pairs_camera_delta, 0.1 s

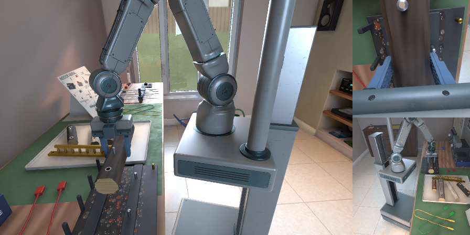R -185 112 582, 2 91 41, 100 -5 6, 56. Base. Camera 461, -2 -91 -41

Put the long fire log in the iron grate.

position x=-5 y=+16 z=-54 rotation rx=-0.1 ry=-0.1 rz=+0.0 grip=-10 | base forward=+0 left=+0 turn_left=+0.0
